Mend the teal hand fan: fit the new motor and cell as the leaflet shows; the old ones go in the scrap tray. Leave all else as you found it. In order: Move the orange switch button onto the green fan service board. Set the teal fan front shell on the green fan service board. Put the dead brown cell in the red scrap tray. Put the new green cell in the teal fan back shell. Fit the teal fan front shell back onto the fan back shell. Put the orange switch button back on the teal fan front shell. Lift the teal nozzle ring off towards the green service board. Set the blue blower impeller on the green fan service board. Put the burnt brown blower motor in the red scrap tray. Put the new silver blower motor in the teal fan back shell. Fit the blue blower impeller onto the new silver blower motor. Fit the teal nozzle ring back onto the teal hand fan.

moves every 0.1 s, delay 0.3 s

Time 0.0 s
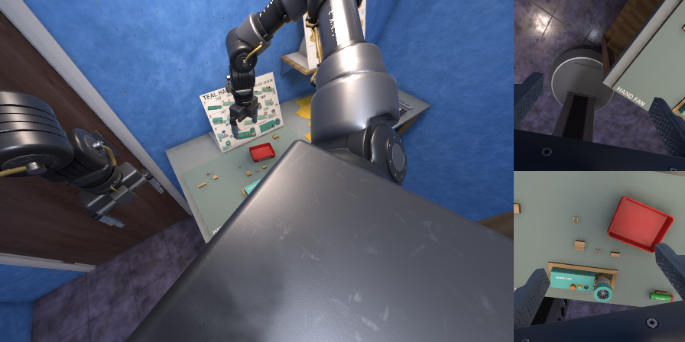C556 R487623386500600500559500581110e531510374 L420611296500600500559500581110e404503247 E446556

hold
B497500500
B488500500
B475500500
B462500500
B452500501
B443500501
B437500501
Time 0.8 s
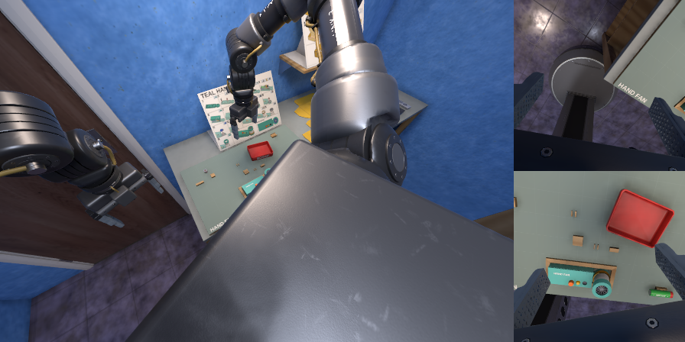C556 R488624386501600499559500581110e533510372 L420611295501600500559500581110e405503245 E446556

B433500501
B433500501
B433500501
B438500500
B444500500
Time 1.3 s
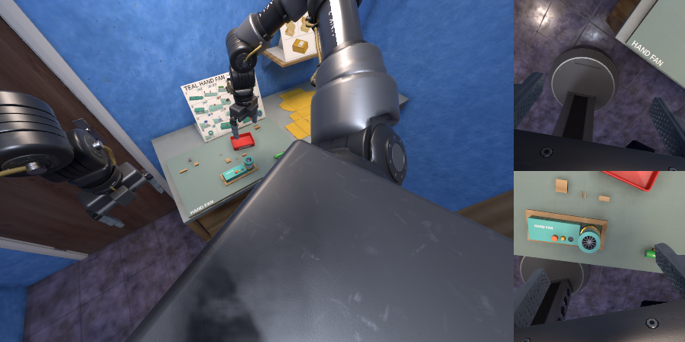C556 R487623386500600500559500581110e531510374 L420611296500600500559500581110e404503247 E446556

R499500500 B454500500
B464500500
B476500500
B489500500
B498500497
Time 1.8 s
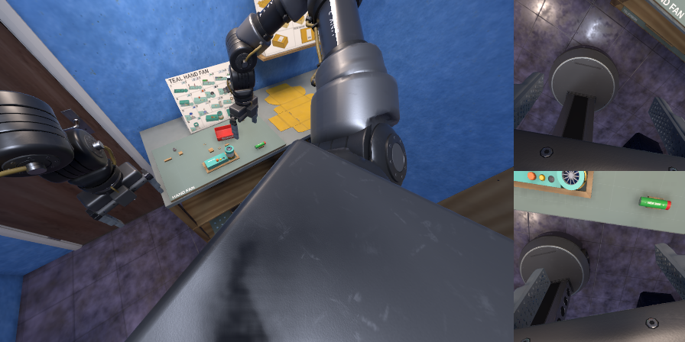C555 R487623386500600500559500581110e530510375 L419610296500600500559500581110e402503248 E446556

B501500489
B501500480
R502500500 B500500470
B500500462
R504499499 B500500454
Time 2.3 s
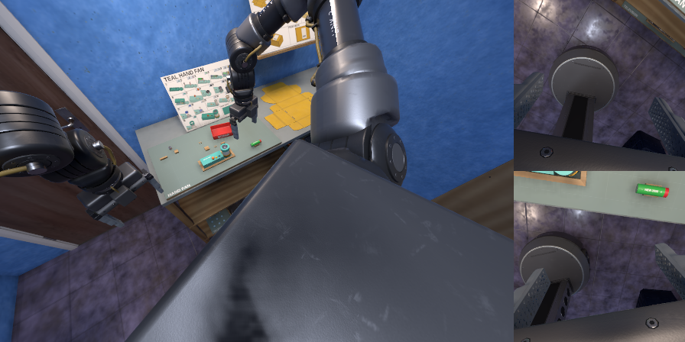C556 R488623386500600500559500581110e532510373 L420611296500600500559500581110e405503246 E446556

B500500447
R500500501 L500500501 B500500440
B500500434
B500500428
R502500499 B500500423
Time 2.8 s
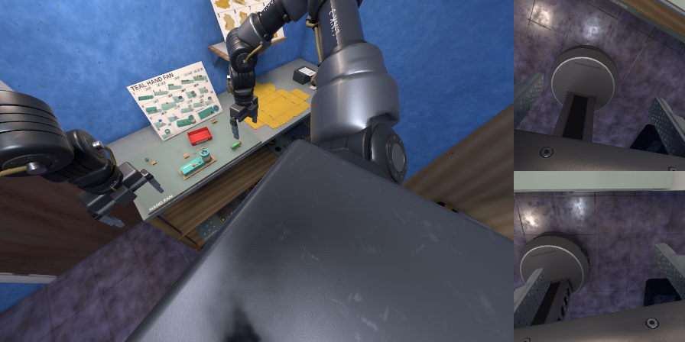C556 R488623386500600500559500581110e532510374 L420611296500600500559500581110e404503247 E446556

B500500420
L501500500 B500500417
B500500414
R500499499 B500500412
B500500413
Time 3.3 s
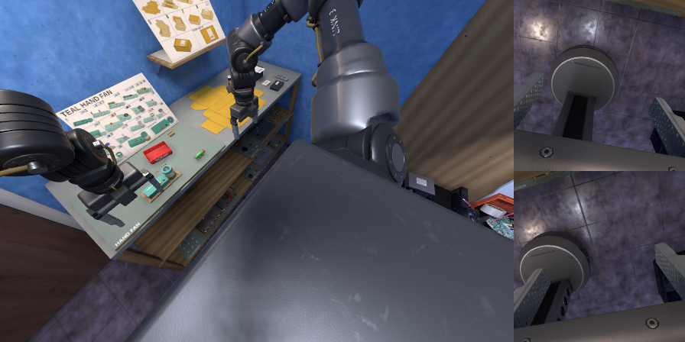C556 R488623386500600500559500581110e531510373 L420610296500600500559500581110e404503247 E446556

B500500414
B500500416
B500500419
B500500422
B500500426
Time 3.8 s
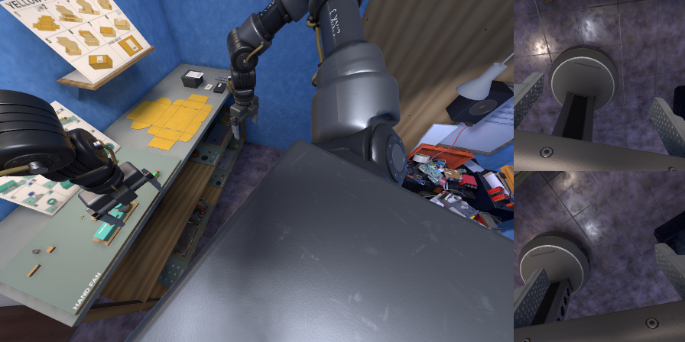C556 R488623386500600500559500581110e532510373 L420611296500600500559500581110e404503247 E446556

B500500430
R500500500 B500500437
B500500443
B500500450
R498499499 L499500498 B500500459
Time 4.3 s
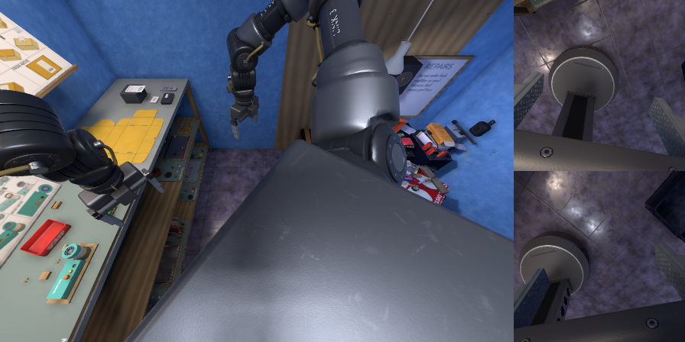C556 R488623386500600500559500581110e532510373 L420611296500600500559500581110e404503247 E446556

B500500467
B500500476
B500500484
R498500499 L498500499
hold
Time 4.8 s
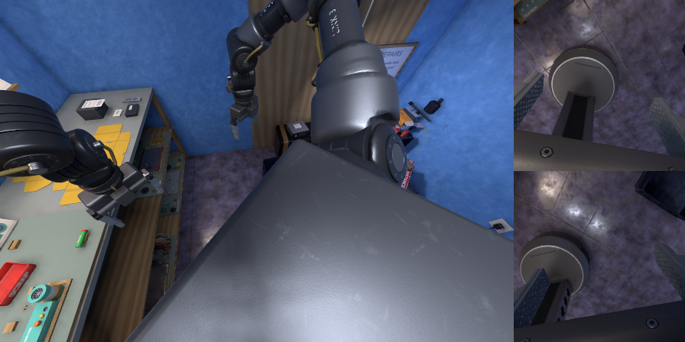C556 R487623386500600500559500581110e531510373 L420611296500600500559500581110e404503247 E446556

L499500499
hold
hold
hold
E501500
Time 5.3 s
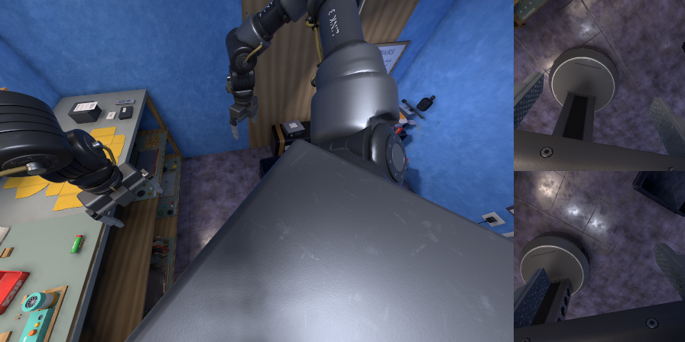C556 R487623386500600500559500581110e531510374 L420611296500600500559500581110e404503247 E446556

E513501
E538502
E572503
E605505
E632506
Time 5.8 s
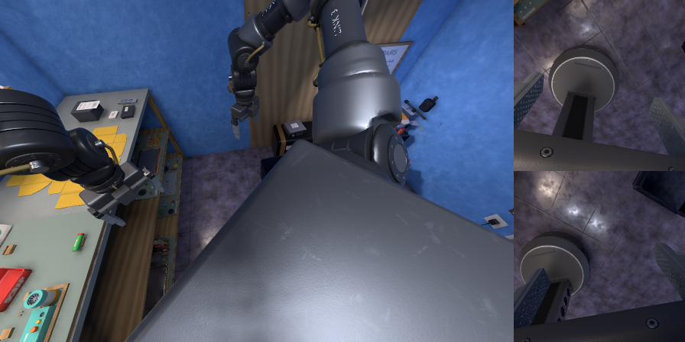C556 R494623387500600500563500578110e537510372 L423611299500600500563500578110e404503251 E449556

E648507
E653507
E646507
E628506
E599505
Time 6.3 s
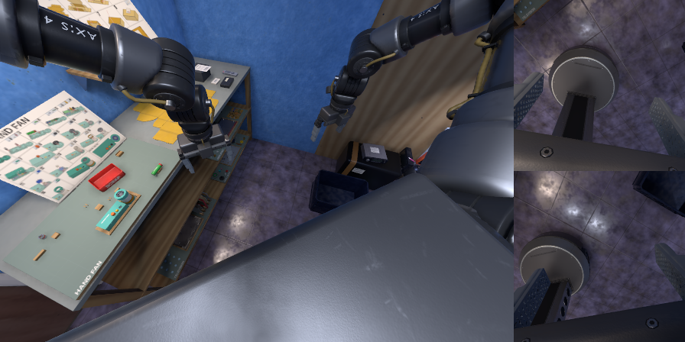C557 R588623358500600500597500524110e614509321 L479610332500600500597500524110e435503304 E486558

E563503
hold
hold
hold
hold
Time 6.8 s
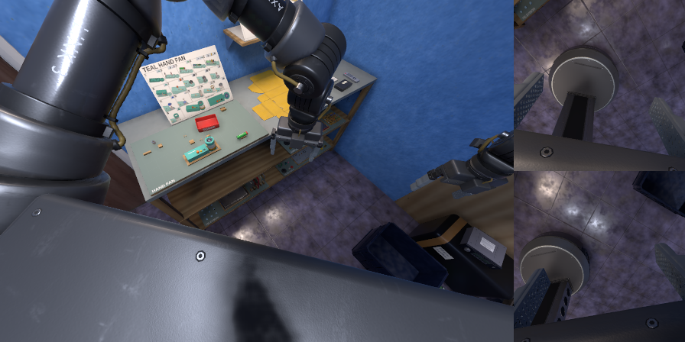C559 R638622300500600500597500475110e642509255 L529610330500600500597500475110e477502327 E515559

hold
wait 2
B504500504
B514500513
B526501525
R499501506 L499502505 B538501536
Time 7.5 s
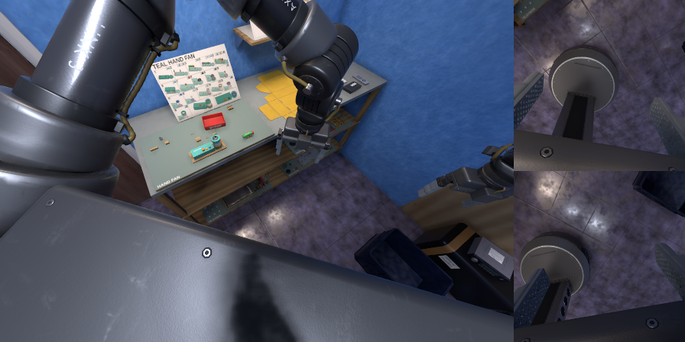C559 R639622299500600500596500473110e643509253 L531609330500600500596500474110e479502327 E515559

B548502545
B556502551
L499501503 B562503559
B565504562
R498499500 L498499499 B568504566
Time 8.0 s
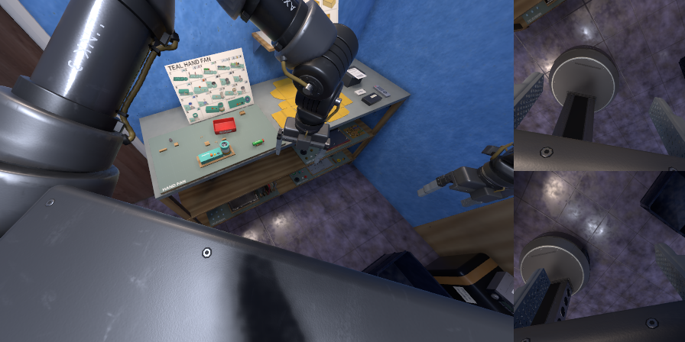C559 R639622299500600500596500473110e642509253 L530610329500600500596500474110e478502327 E515559

B567504562
B565504560
B559503556
B553503549
R499498496 B544502540
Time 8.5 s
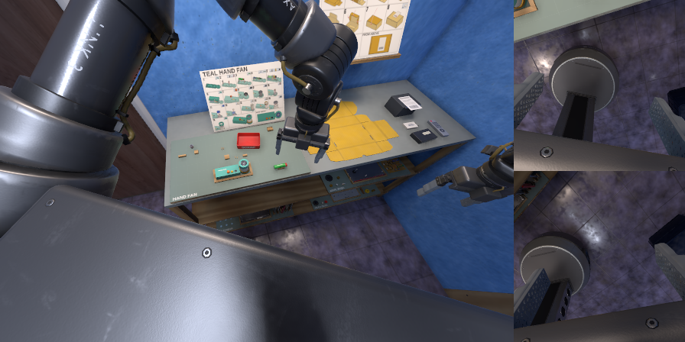C559 R639622299500600500596500473110e642509253 L530610329500600500596500474110e478502326 E515559

B534501531
B522501520
R500499495 B510501510
L501498495
L501498495
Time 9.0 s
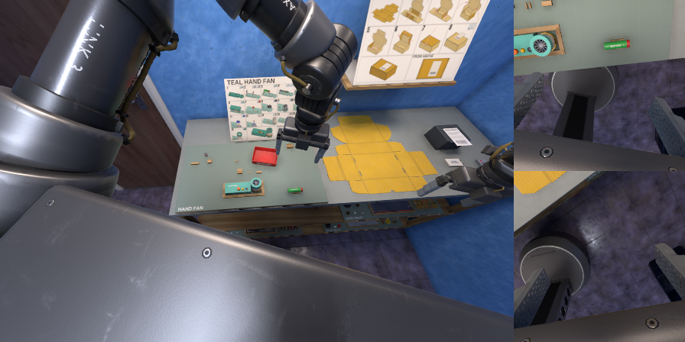C559 R639622298500600499596500473110e643509252 L530610329500600499596500474110e479502326 E515559

hold
hold
R500500503
hold
hold
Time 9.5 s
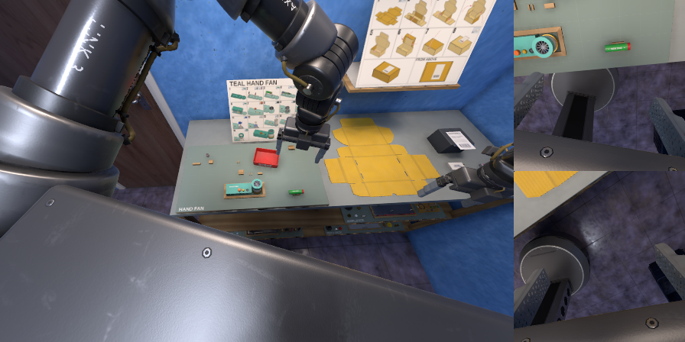C559 R639622299500600500596500473110e643509254 L531609330500600500596500474110e479502328 E515559

hold
L500499498500488500500 B500500500
L500500500500474500500
L499500501500458500500
L499501502500448500500
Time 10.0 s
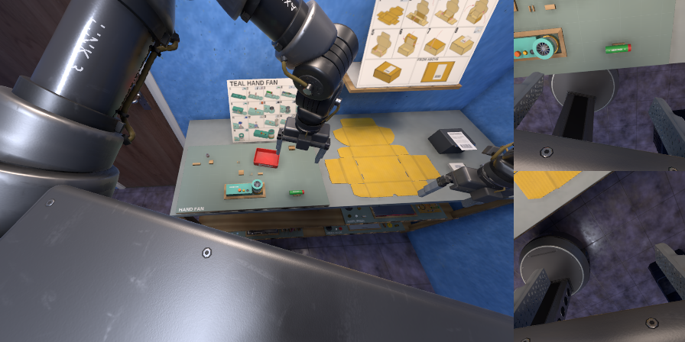C559 R639622299500600500596500473110e643509253 L531609329500600500598500479110e479503328 E515559

L499500500500443500500
L500500499500443500500
L500499499500442500500
L500500500500442500500
L500500501500442500500e498509505
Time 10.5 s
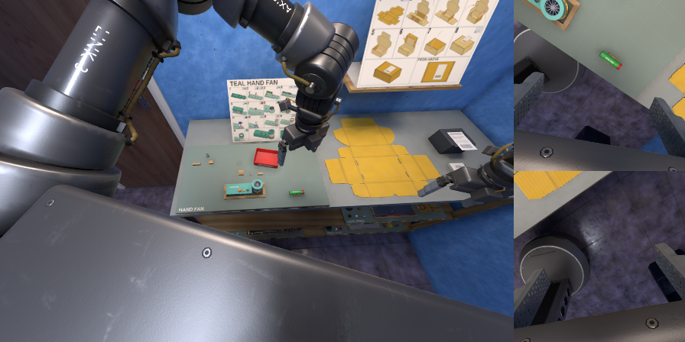C559 R639622298500600500596500473110e643509253 L530610329500600500579500562110e476508332 E515559

L500501500500442500500
L500499500500442500500
L499500499500442500500
L499500500500442501500
L500500500500442501500
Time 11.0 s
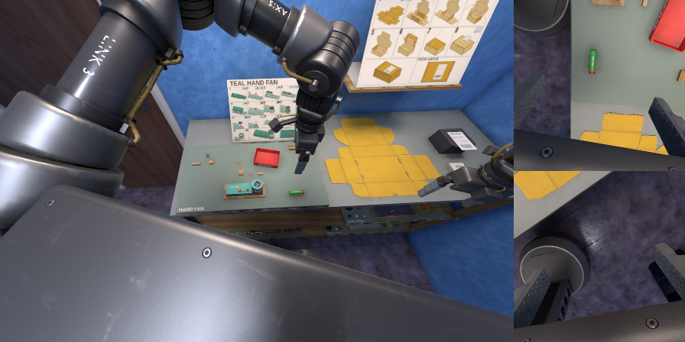C559 R639622298500600500596500473110e643509253 L531609329500600500488500599110e474514335 E515559

L500500500500442500500
L500500500501443500500e500500500
L500500500500443500500
L500499499500442500500e501496498
L500500499500441500500e501498499
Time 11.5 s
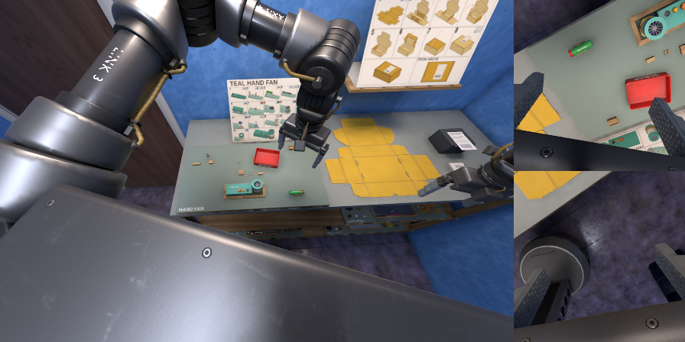C559 R639622298500600500596500473110e643509253 L530610329500600500409500541110e473519337 E515559

L498500500500446500483
L491503500500463500500
L481507501500482500467
L469511501500488500500
L461513500500485500474e468508513
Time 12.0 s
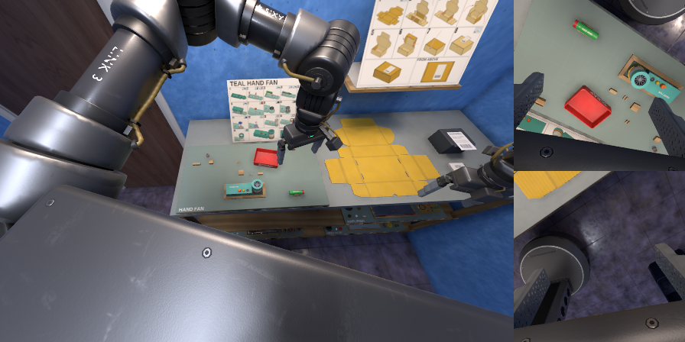C559 R639622298500600500596500473110e643509253 L529610329500600500412500453100e472520339 E515559

L460513500500482500500e469507511
L465512500500481500500e472502508
L470512500500481500500e478500505
L473512500500480501500e481501504
L475513500499480501500e481506505
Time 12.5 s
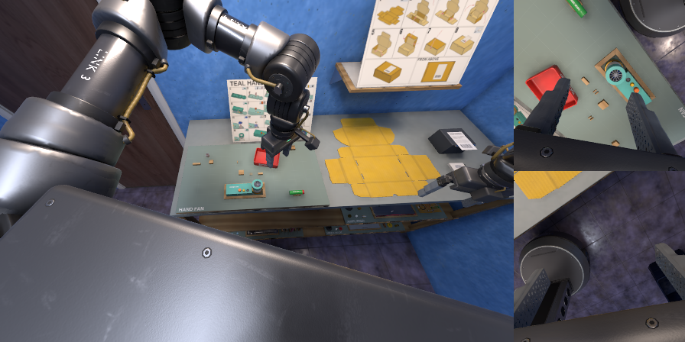C559 R639622298500600500596500473110e643509253 L512616330501600500428501431060e458523344 E515559

L475513500499481500500
L475514500500481500500
L476515500500481500500
L477517500500480500500
L479518500500480500500
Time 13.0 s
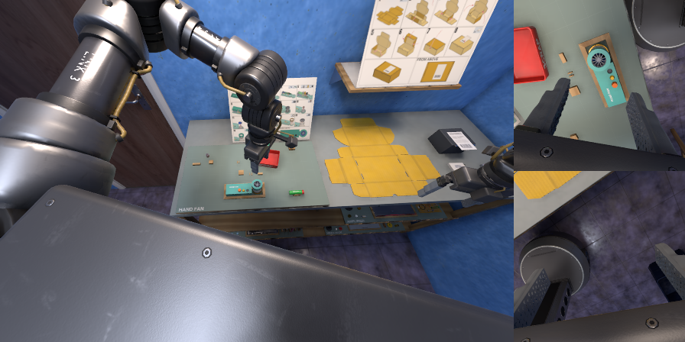C559 R639622298500600500596500473110e643509253 L499623330500600500456500410060e447526347 E515559

L479521500500481500500
L480526501500481500500
L480534501500482500500
L483540500500483500500
L488536500500489500500
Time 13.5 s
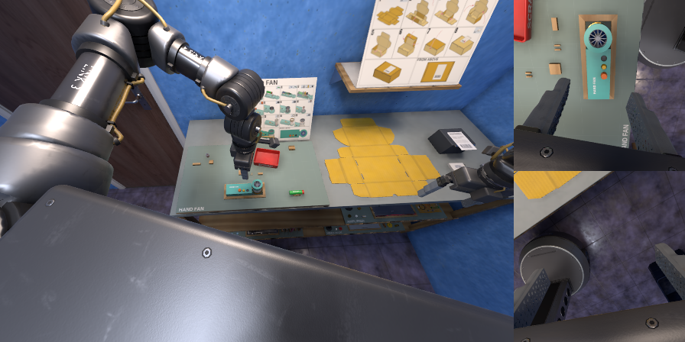C559 R639622298500600500596500473110e643509253 L488633330500600500489500401060e438536349 E515559

L495527500500494500500
L499515500
hold
hold
hold
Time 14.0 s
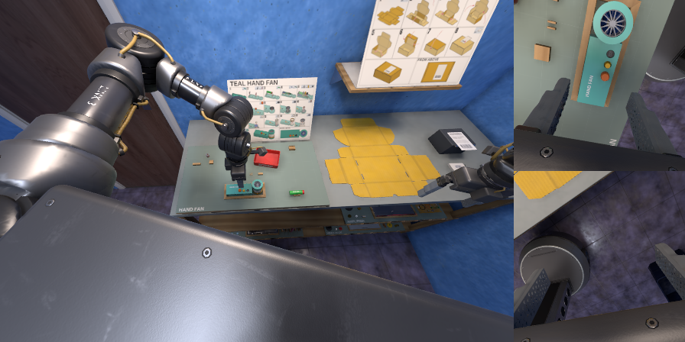C559 R639622298500600500596500473110e643509253 L483649330500600500507500400060e434549349 E515559

hold
hold
R502499499
R505499496501501500500
R509498492502502501500
R513498489502503502500
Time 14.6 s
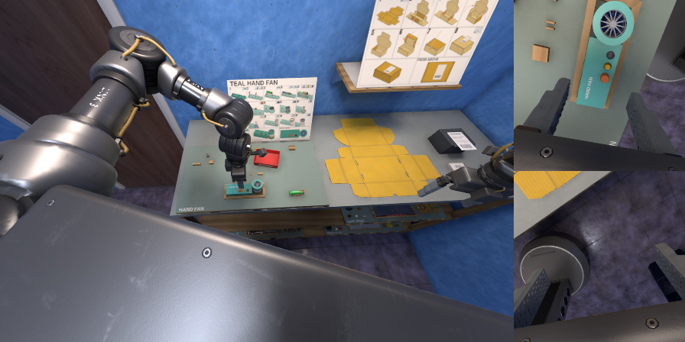C559 R639622298500600500596500473110e643509253 L483649330500600500506500400060e434549350 E515559

R516498486503504502500
R517499483504505503500e510503470
R517501480504505503500
R516503479505505504500
R513506477506505506500
